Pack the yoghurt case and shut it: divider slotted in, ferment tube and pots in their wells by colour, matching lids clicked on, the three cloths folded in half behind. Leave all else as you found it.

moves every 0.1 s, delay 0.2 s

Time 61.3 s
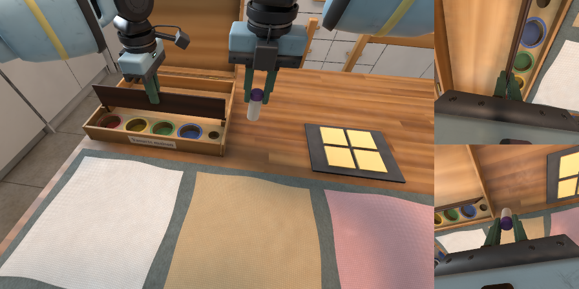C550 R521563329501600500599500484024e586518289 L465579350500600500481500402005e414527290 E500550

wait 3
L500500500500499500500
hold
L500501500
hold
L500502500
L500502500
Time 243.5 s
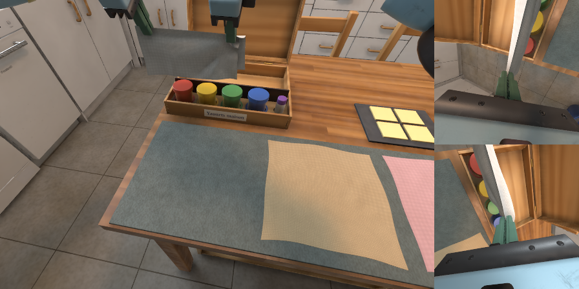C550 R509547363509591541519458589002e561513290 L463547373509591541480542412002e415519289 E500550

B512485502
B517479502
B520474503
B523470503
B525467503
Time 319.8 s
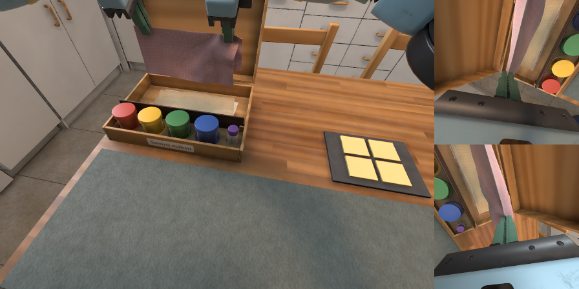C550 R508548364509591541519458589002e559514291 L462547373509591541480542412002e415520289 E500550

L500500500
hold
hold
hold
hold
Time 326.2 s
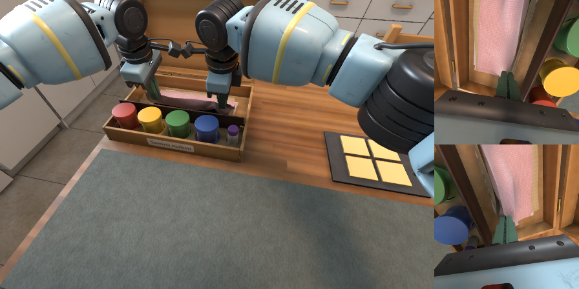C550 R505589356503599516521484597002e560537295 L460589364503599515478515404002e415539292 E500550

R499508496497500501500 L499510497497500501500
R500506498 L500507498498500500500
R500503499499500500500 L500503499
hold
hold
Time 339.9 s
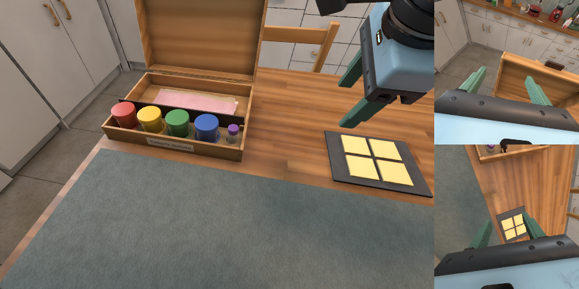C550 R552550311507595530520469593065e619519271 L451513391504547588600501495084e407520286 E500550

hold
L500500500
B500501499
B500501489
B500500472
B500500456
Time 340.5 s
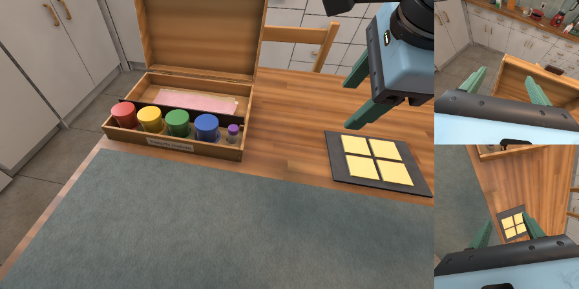C550 R553550310506595530520469593065e620520270 L451513392503547588600500497084e408519287 E500550

B500500449
B500500453
B500500466
B500500485
hold
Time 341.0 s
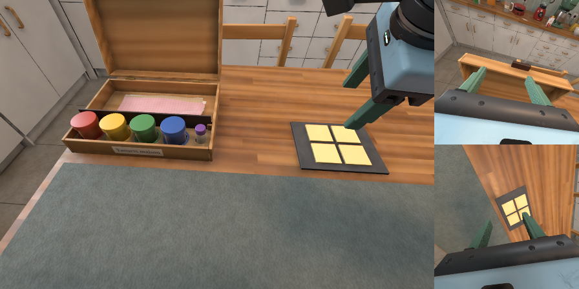C550 R553550310506595530520469593065e620520269 L451513392503547588600500497084e408519287 E500550

hold
hold
hold
hold
hold
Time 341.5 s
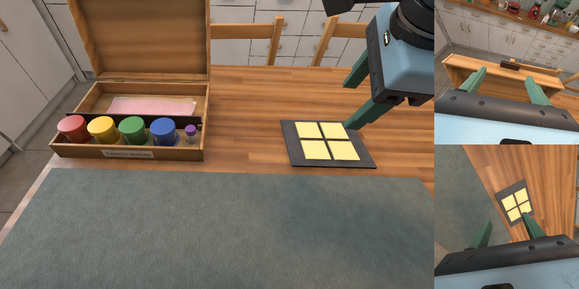C550 R553550310506595530520469593065e620520270 L451513392503547588600500497084e407519286 E500550

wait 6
L501502504
L503504508
L504505512500501500500
L504506515500501500497
L505507516
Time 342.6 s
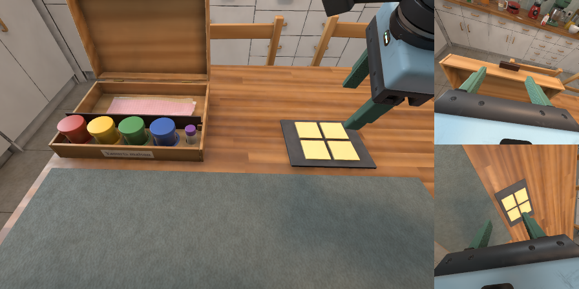C550 R553550310507595530520469593065e620520270 L451514394503547588600500497084e410520287 E500550

L505507516
L503507515
L501508515501500500497
L500508516
L500509515
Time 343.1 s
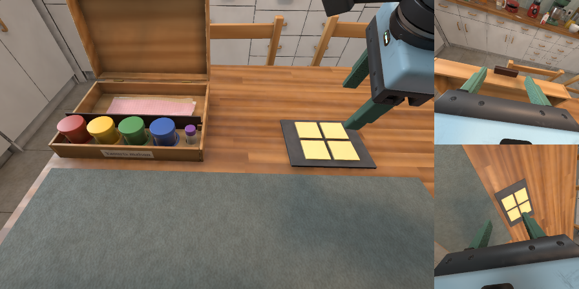C550 R553550310507595530520469593065e620520271 L453518403504547588600500496078e419521290 E500550

L501507511
L501504507
L500501503
hold
hold
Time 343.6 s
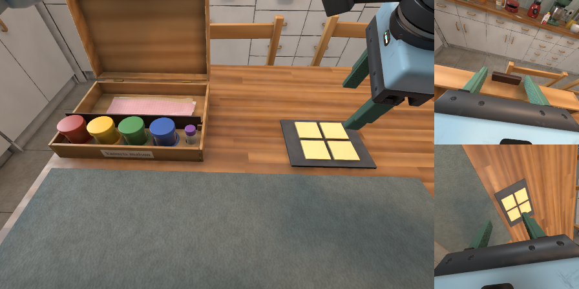C550 R553550310507595530520469593065e620520270 L454522409504547588600500496078e425522292 E500550

L499500500500500500460
L500500500500500500460
L500500500500500500460
L499500500500500500460
L500500500500500500490
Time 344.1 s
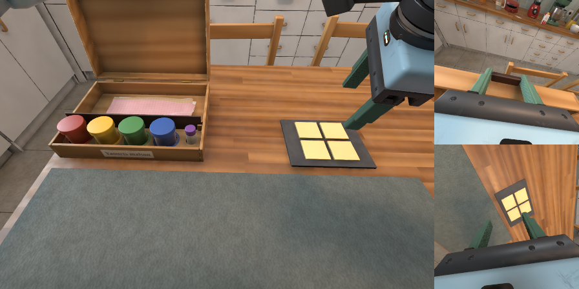C550 R553550310507595530520469593065e620520270 L454522409504546588600500496060e425522292 E500550

L500500500500500500490
L500500500500500500490
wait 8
L500498495499500500500
L500497489497500500500
L500496481496500500500
L500495476495500500500
L500496474494501500500e479494493
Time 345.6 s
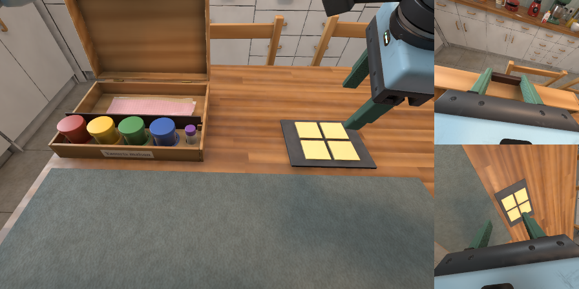C550 R553550310506595530520469593065e620520270 L454521404503549587600500496060e421521291 E500550

L500497474494500500500
L500498474494500500500
L500499474494501500500
L500500474494501500500
L500501474494500500500
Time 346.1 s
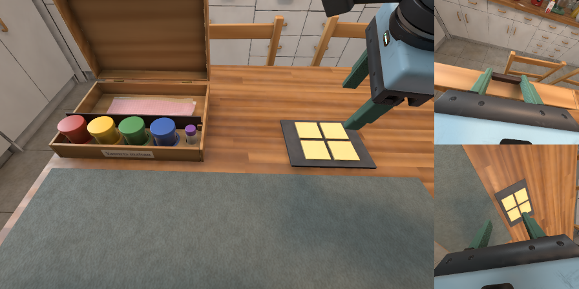C550 R553550310506595530520469593065e620520270 L453519391503557582600500496060e410520288 E500550

L500502475494500500500
L500503475494500500500e488497494
L500504478494501500500e489497494
L500503482495501500500e493496496
L501502489
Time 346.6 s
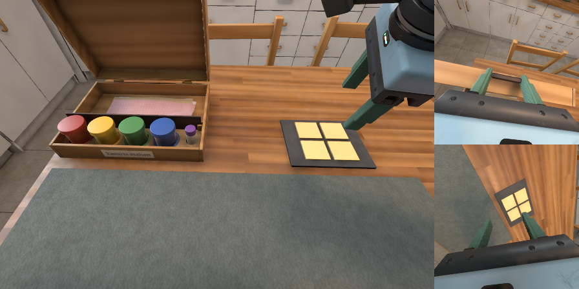C550 R553550310506595530520469593065e620520270 L452520378503563577600500496060e404520285 E500550

hold
hold
hold
L501501493497500500500
L500503485496500500500
L500505480495500500500
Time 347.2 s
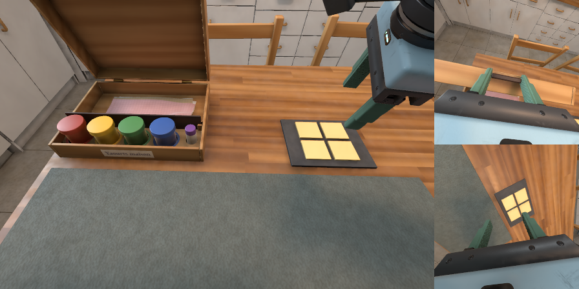C550 R553550310507595530520469593065e620520270 L452520374503566575600500496060e401518283 E500550

L500506477495501500500
L500508476494501500500
L500508476494501500500
L500509477494500500500
L499510477494500500500
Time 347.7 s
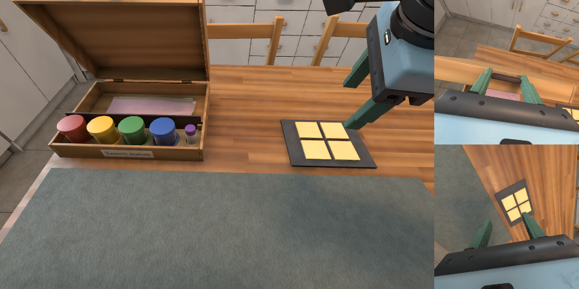C550 R553550310506595530520469593065e620519270 L452523364503571571600500496060e397519281 E500550

L500511477494501500500
L500511478494500500500e491501494
L500512478495500500500
L500513479
L500513479498501500500
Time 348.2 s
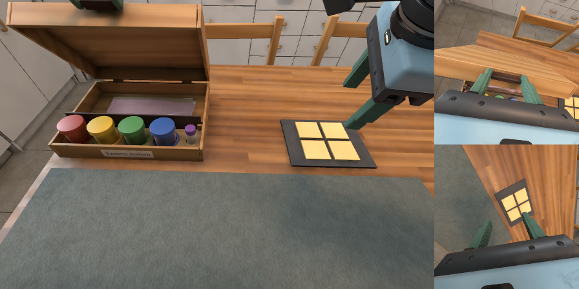C550 R553550310507595530520470593065e620519270 L451529351502577563600500496060e391521277 E500550

L500514480
L500512483
L500511486
L500506491
hold
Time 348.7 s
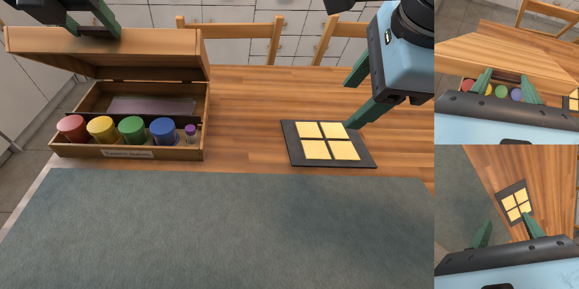C550 R553550310506595530520470593065e620519270 L451537341502578562600500496060e386525274 E500550

hold
L500504494
L500510488
L500515485
L500517484
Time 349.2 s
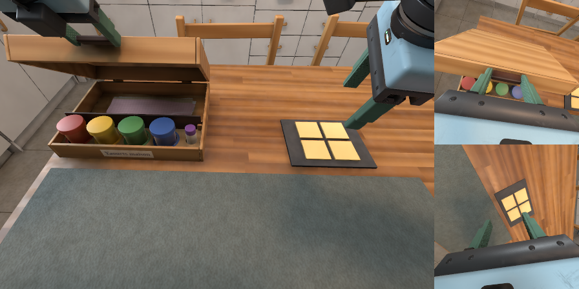C550 R553550310506595530520470593065e620519270 L451539338502578562600500496060e384527273 E500550

L499519484e491505492
L499520484
L499520485
L499521486498501500500
L499522487
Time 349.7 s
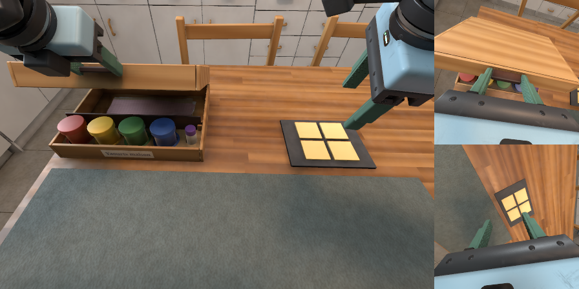C550 R553550310506595530520469593065e620520270 L450550330503578563600500496060e379531270 E500550

L499522488
L499523488
L499522489
L499520491
L499517493
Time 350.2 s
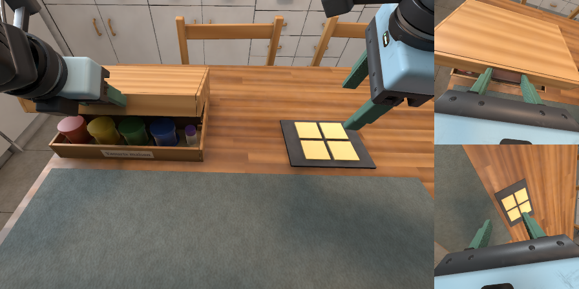C550 R553550310506595530520469593065e620520270 L450561323503578562600500496060e376537267 E500550

L499513495
L499510496e498500497
L500506497
hold
hold
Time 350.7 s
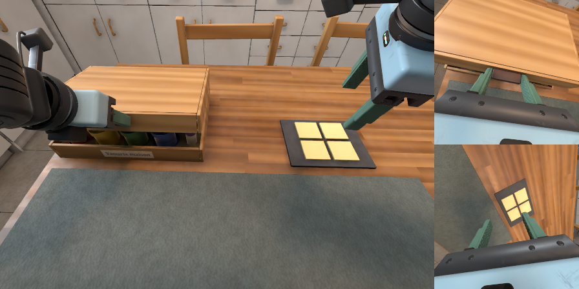C550 R553550310506595530520469593065e620520270 L450569320503578562600500496060e375539265 E500550

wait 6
L500500499
L500502499
L500505498
L500506498
L500506498
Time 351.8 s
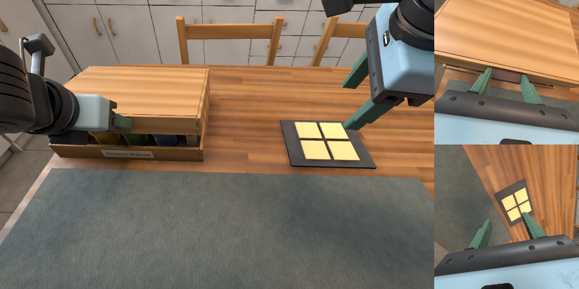C550 R553550310507595530520469593065e620520270 L450570320503578562600500496060e375539265 E500550

L500505499
L500505499
L500506499
L500507498499500500500
L500506499
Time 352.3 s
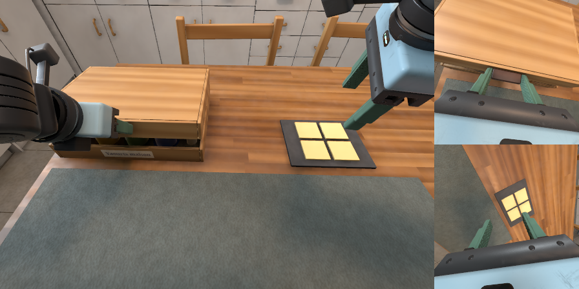C550 R553550310506595530520469593065e620520271 L450573319503578562600500496060e374541265 E500550

L500506499
L500505499
L500506499
L500506499
L500506499
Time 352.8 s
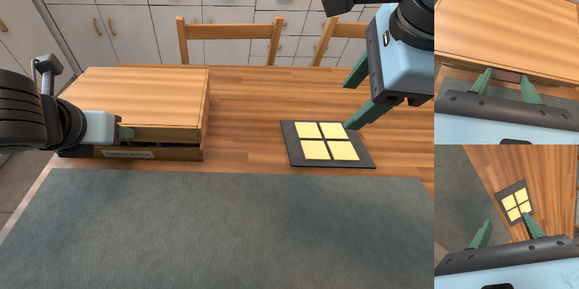C550 R553550310506595530520469593065e620520271 L450576319503578562600500496060e374542264 E500550

L500506499
L500506499
L500506499
L500506499
L500505499
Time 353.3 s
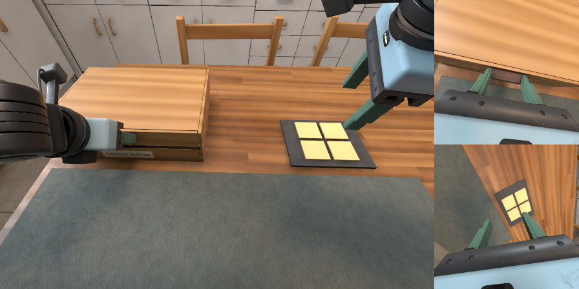C550 R553550310507595530520469593065e620520271 L450579318503578562600500496060e374544264 E500550

L500504499
L500504499
L500500500
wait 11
L500501500
hold
L499502500
hold
hold
hold
hold
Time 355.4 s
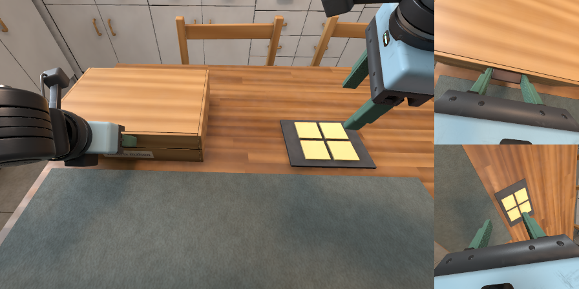C550 R553550310507595530520469593065e620520270 L450580318503579562600500496060e374545264 E500550

hold
L500500500
hold
hold
hold
L500500500500500500526
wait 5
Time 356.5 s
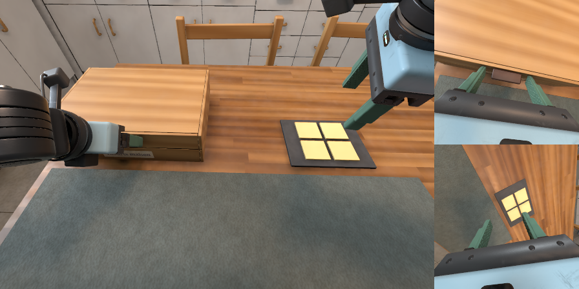C550 R553550310507595530520469593065e620520271 L450580318503579562600500496086e374545264 E500550

L499494496500500500460
L499487492
L498480490500500500503
L495476489499500500520
L489476492
L483477495499500500519
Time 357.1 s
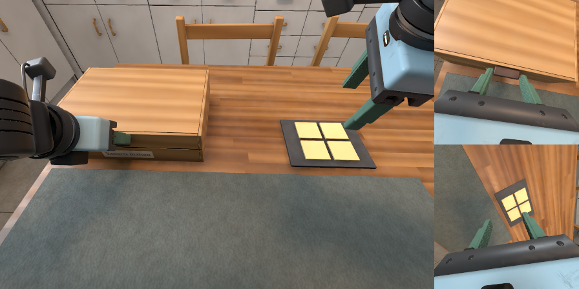C550 R553550310506595530520469593065e620520270 L448572314503579561600500496073e372541262 E500550

L480477497
L479477498499500500500
L479477498
L478478498499500500504
L478478498e491489481
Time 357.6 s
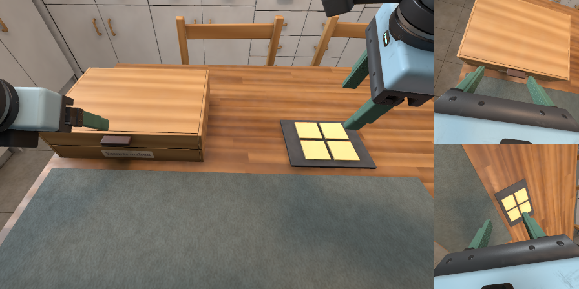C550 R553550310506595530520469593065e620520271 L439561312503580560600500496092e367537255 E500550

L479477498499499500500
L479477498
L480479498499500500503
L484483498
L489489498
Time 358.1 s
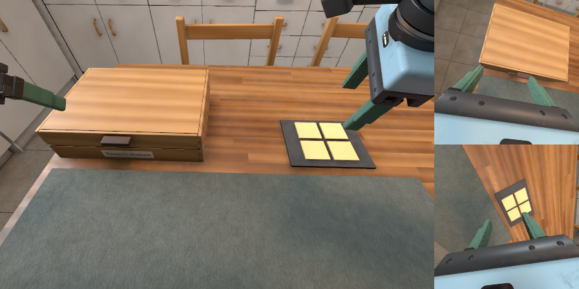C550 R553551310506595530520469593065e620520271 L426548311502581559600500496099e362533244 E500550

L495495499
hold
hold
L500500501
hold
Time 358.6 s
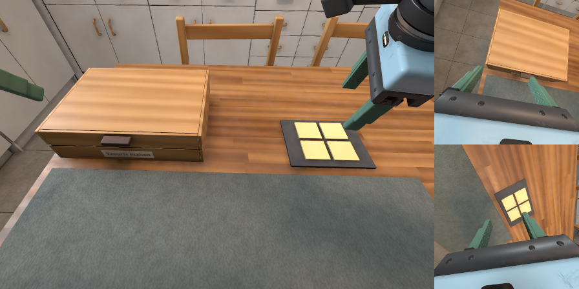C550 R553551310507595530520469593065e620520271 L423545311502581559600500496099e361532242 E500550

hold
hold
hold
hold
hold
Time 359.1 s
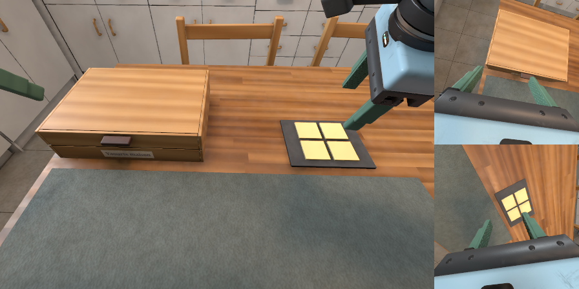C550 R553551310507595530520469593065e620520271 L423545311502581559600500496099e361532242 E500550

done
